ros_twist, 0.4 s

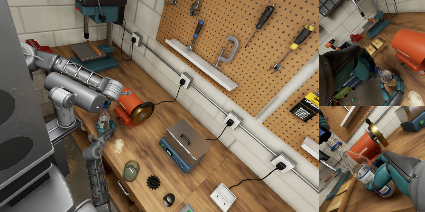R 472 153 88, 49 84 -22, 87 -50 0, 57, tips 15 10 124, 21 82 125, 4 83 125, -13 82 121. L 467 150 256, -1 0 -100, -39 -92 1, 22, tips 15 -27 124, 24 -64 125, 7 -65 125, -10 -43 56. Base. Camera -29 -335 1002, 67 26 -70, 56 -79 24

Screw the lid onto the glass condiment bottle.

right_twist: {linear: {x: 0.000, y: 0.000, z: 0.000}, angular: {x: 0.00, y: 0.00, z: 0.00}}
right_gripper: {position: 0.042}
right_thumb: {thumb_x: 0.000, thumb_y: 0.000, thumb_z: 0.000}
right_index: {index_x: 0.000, index_y: 0.000, index_z: 0.000}
right_middle: {middle_x: 0.000, middle_y: 0.000, middle_z: 0.000}
right_ring: {ring_x: 0.000, ring_y: 0.000, ring_z: 0.000}
left_twist: {linear: {x: 0.009, y: 0.006, z: -0.019}, angular: {x: 0.00, y: 0.00, z: 0.00}}
left_gripper: {position: 0.007}
left_thumb: {thumb_x: 0.000, thumb_y: 0.000, thumb_z: 0.000}
left_index: {index_x: 0.000, index_y: 0.000, index_z: 0.000}
left_middle: {middle_x: 0.000, middle_y: 0.000, middle_z: 0.000}
left_ring: {ring_x: 0.000, ring_y: 0.000, ring_z: 0.000}
cmd_vel: {linear: {x: 0.000, y: 0.000}, angular: {z: 0.000}}
